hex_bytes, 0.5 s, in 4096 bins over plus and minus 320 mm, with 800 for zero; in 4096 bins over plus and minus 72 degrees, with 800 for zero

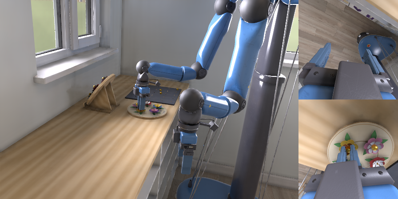R -11 557 1386, 0 100 0, -43 0 90, 13. L 150 511 795, 0 100 0, 0 0 100, 94. Base. Camera 603, 2 35 94, 100 -6 0

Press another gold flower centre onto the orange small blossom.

7FC802836800800800EB5800800800800800800000800800800
